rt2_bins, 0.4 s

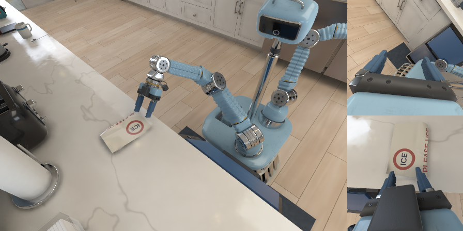R -307 -569 953, 12 -70 -71, -98 -18 0, 56. L 381 294 964, 35 -73 -59, -74 -60 30, 94. Camera 224 -837 1591, -49 41 -76, 71 70 -8

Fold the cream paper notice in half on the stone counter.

0 121 121 112 128 128 143 103 128 128 128 128 128 128 0
